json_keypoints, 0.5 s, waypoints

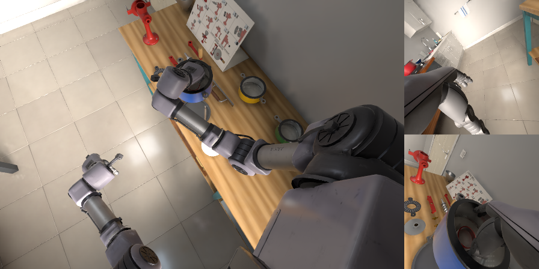R 474 -402 297, 0 -11 -99, 17 -98 11, 96, tips 10 -9 123, 28 122 117, 5 124 123, -11 40 66, -27 38 60. L 621 46 123, 0 0 -100, -100 0 0, 96, tips 15 12 123, 26 -105 124, 5 -106 125, -16 -106 122, -40 -102 103. Base. Camera 189 -45 971, 18 -28 -94, -84 -54 0
{"right": {"points": [474.0, -387.8, 416.5, 464.4, -344.8, 290.7, 483.9, -458.4, 303.9], "thumb": [9.5, -9.3, 123.3], "index": [27.7, 121.7, 116.5], "middle": [5.0, 123.9, 123.2], "ring": [-11.3, 40.0, 66.1], "little": [-27.0, 37.6, 59.6]}, "left": {"points": [620.9, 45.8, 243.3, 563.0, 46.1, 123.3, 679.0, 46.3, 123.4], "thumb": [15.0, 12.0, 123.1], "index": [25.9, -105.4, 124.4], "middle": [5.0, -106.2, 125.3], "ring": [-16.1, -106.3, 121.7], "little": [-39.7, -102.0, 103.2]}, "base": [0.0, 0.0, 0.000]}

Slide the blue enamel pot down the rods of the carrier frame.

{"right": {"points": [473.8, -389.1, 407.3, 464.6, -346.0, 281.5, 484.2, -459.6, 294.7], "thumb": [9.8, -31.1, 113.4], "index": [28.7, 128.7, 110.5], "middle": [5.0, 141.3, 112.1], "ring": [-11.3, 40.0, 65.8], "little": [-27.0, 37.5, 59.7]}, "left": {"points": [621.0, 45.6, 243.4, 563.1, 45.8, 123.3, 679.1, 46.0, 123.4]}, "base": [0.0, -0.2, 0.000]}
